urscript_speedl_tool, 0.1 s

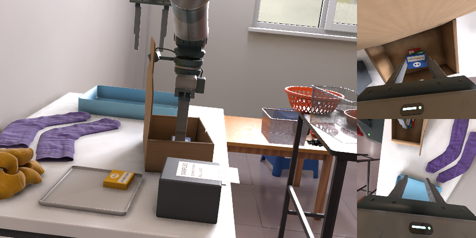R -74 130 1299, 0 100 0, -100 0 -10, 60. L 35 326 1060, -1 100 0, 5 0 100, 67. Camera 374, 2 25 97, 100 -9 0

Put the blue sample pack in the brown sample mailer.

speedl(in_tool([0.000, 0.000, 0.000, 0.00, 0.00, 0.00]), a=5) # right
rq_move(136) # right
speedl(in_tool([0.000, 0.000, 0.000, 0.03, -0.02, -0.01]), a=5) # left
rq_move(101) # left
